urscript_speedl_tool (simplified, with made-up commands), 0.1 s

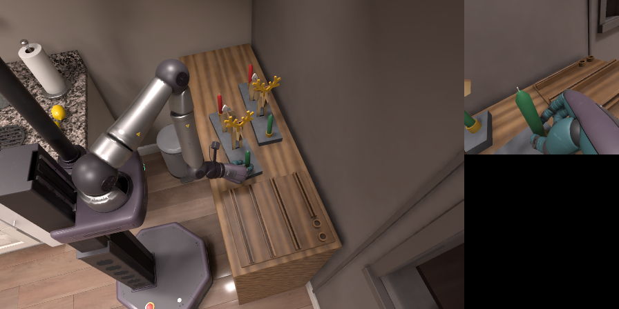R 21 1066 640, 40 63 67, 86 0 -51, 6, tips 16 31 124, 15 61 126, 7 45 63, -10 42 56, -22 42 51. Base. Camera 1142, -3 84 54, 100 4 0

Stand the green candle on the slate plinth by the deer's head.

speedl(in_tool([0.008, 0.001, -0.005, 0.00, 0.00, 0.00]), a=5)
rq_move(255)
set_thumb([0.000, 0.000, 0.000])
set_index([0.000, 0.000, 0.000])
set_middle([0.000, 0.000, 0.000])
set_ring([0.000, 0.000, 0.000])
set_little([0.000, 0.000, 0.000])
set_base([0.000, 0.000, 0.00])
